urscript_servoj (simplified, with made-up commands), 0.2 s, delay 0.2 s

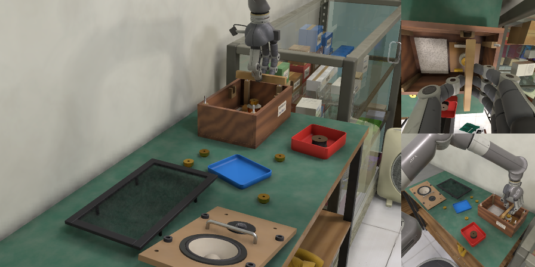R joints 10 58 -43 78 18 67 30, 583 -400 166, -4 -8 -100, -26 -96 8, 11, tips 0 -17 174, 30 17 177, 0 17 177, -30 17 177. Torso joints 843. Base. Camera 378 1218 683, 22 -88 -41, -97 -24 -1
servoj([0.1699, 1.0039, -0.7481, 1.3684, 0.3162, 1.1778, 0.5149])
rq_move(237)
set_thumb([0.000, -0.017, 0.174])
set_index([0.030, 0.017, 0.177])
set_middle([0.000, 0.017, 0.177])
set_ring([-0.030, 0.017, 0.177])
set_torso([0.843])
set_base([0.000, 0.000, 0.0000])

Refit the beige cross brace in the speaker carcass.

servoj([0.1859, 1.0535, -0.7329, 1.3003, 0.3289, 1.1819, 0.5360])
rq_move(255)
set_thumb([0.000, -0.003, 0.168])
set_index([0.030, 0.010, 0.174])
set_middle([0.000, 0.008, 0.174])
set_ring([-0.030, 0.010, 0.174])
set_base([0.000, 0.000, -0.0002])
